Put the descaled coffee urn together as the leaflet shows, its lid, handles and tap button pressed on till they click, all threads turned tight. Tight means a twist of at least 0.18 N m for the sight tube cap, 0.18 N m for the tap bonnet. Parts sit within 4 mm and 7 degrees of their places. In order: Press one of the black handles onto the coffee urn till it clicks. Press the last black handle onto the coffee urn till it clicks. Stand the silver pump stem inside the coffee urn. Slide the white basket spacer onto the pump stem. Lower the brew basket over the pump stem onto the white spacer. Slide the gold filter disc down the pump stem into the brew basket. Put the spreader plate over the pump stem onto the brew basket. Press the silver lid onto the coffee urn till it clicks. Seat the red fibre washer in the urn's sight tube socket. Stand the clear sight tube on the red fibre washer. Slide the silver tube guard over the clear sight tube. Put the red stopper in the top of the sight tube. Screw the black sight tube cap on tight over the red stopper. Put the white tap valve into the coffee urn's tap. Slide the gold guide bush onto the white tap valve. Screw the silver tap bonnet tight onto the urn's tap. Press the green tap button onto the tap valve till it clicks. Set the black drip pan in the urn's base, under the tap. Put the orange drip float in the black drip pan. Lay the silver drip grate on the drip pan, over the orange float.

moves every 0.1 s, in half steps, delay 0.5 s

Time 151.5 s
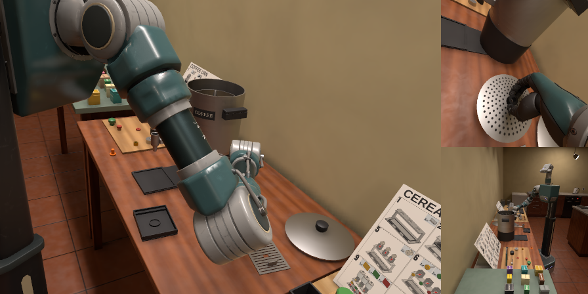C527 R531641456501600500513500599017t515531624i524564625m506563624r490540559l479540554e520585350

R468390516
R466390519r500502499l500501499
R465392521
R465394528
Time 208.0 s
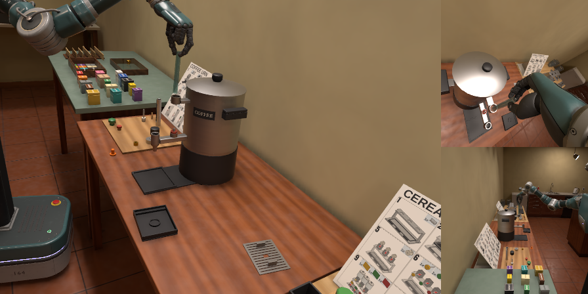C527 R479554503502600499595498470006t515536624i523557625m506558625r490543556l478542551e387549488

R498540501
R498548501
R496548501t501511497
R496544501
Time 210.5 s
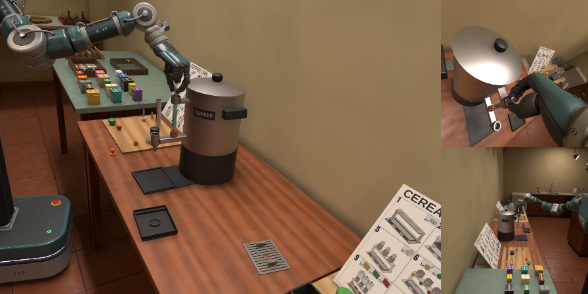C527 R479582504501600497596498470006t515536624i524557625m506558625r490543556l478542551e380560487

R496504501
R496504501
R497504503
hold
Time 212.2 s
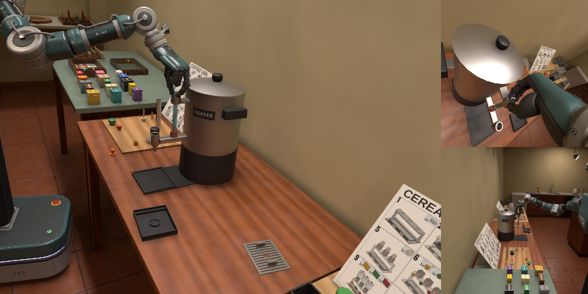C527 R479584504501600498596498470008t515534624i524557625m506558625r490543556l478542551e379561487

Rr500499503l500499504
Rt500497500i500503500r500500502l500500503
Rr500500502l500500502
Rr500500502
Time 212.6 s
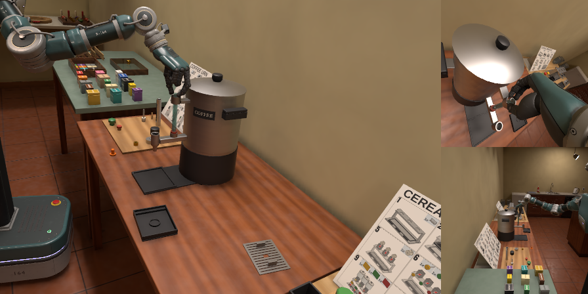C527 R479584504501600498596498470015t515532624i524562625m506563625r490543556l478542551e379561487

Rr500500502
Rr500500502l501500501
hold
Rr500500502
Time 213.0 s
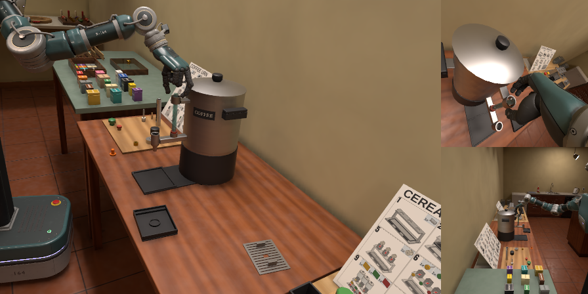C527 R479584504501600498596498470038t515520624i524574625m506574625r490541562l478540557e379561487

Rr500499501l500499501
R496488501r500499501
R497468503
R485460518500502500500
R468474546
R451500571
R444520585500502500500
R443532589e489528510
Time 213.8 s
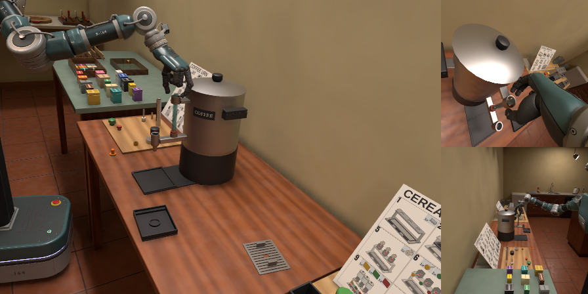C527 R479584504501600498596498470039t515520624i524574625m506574625r490540566l479539559e379561487

R445540593501502502500e494530517
R447540594501502502500
R450540597
R455540599500502500500
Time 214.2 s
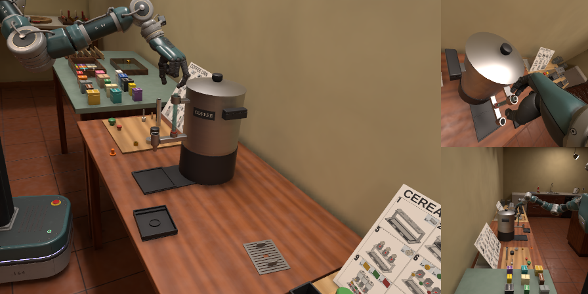C527 R474579512501600498595498470039t515520624i524574625m506574625r490540566l478539560e379561487

R461540602501504502500
R465540602
R472538604
R475538605500502500500
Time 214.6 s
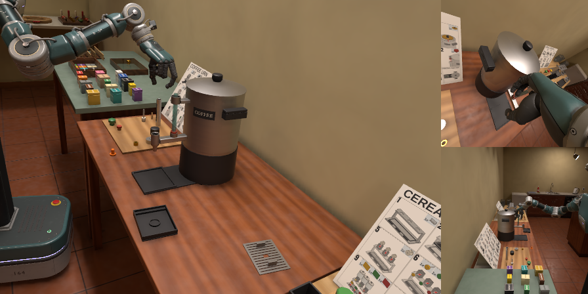C527 R462587530501600498595499468039t515520624i524574625m506574625r490540566l478539560e378568490

R479538606e514522572
R484536606502502499500
R488536607502502499500
R491536608
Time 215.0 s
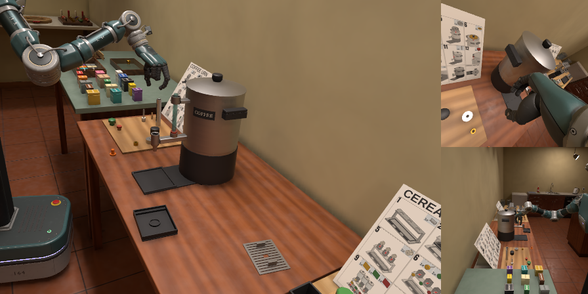C527 R455596550500600498594499466039t515520624i524574625m506574625r490540566l478539560e379576501

R493536609500502500500
R496536606500504500500
R498538599e507498583
R499538585e505494571
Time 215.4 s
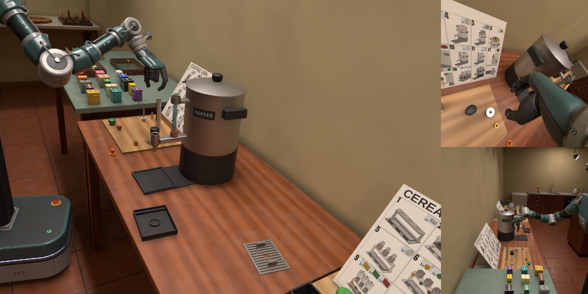C527 R451603569500600498594499465039t515520624i524574625m506574625r490540566l478539560e381581517

R499538566
R498536546502502499500
R496532525
R497524510
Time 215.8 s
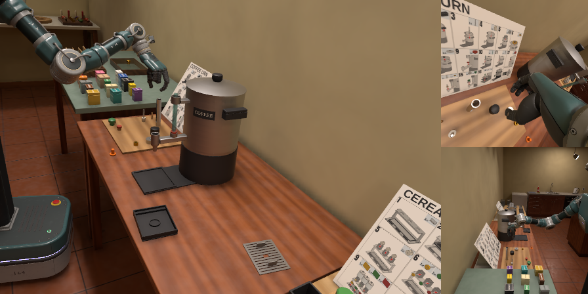C527 R450612594499600499593500463039t515520624i524574625m506574625r490540566l478539560e383584535

R497512503
R499504503
hold
hold
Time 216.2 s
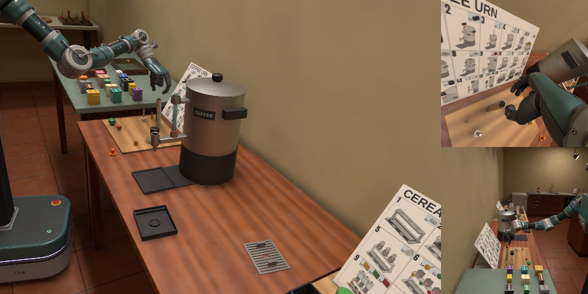C527 R450620608499600499592500462039t515520624i524574625m506574625r490540566l478539560e383583548

hold
hold
hold
hold
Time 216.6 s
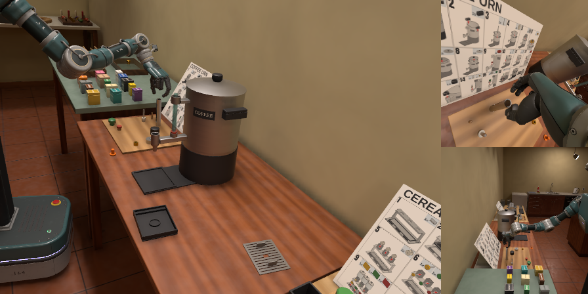C527 R450623609500600500592500461039t515520624i524574625m506574625r490540566l478539560e382584549

R497498499
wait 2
R498500501
hold
R496508501
R494524500499498498500
R494534500
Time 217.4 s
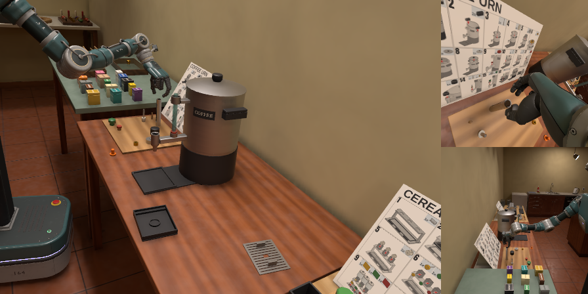C527 R450623609500600500592500461039t515520624i524574625m506574625r490540566l478539560e382584549

R496534499
R498524501
hold
hold
hold
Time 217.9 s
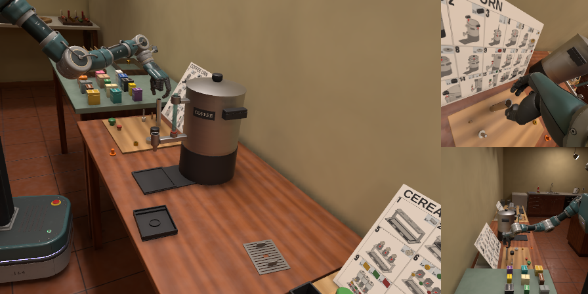C527 R450625609500600500592500462039t515520624i524574625m506574625r490540566l478539560e381584549

Rt500506500i500495500m500495500
Rt500511500i500490500m500489500
Rt500512500i500489500m500488500
Rt500502500i500498501m500499500
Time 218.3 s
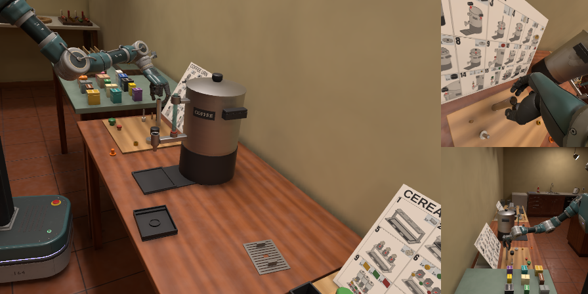C527 R450631609500600500593500462039t515520624i524574625m506574625r490540566l478539560e380586549

Rt501506499i499498500m500498499r500500499l500500499
R496500501t501512496i499496498m500495497r500500497l501500497
Rt501516495i499492497m500491497
Rt501514496r500500497l501501497
R498486501i499493499r500500497l501501497
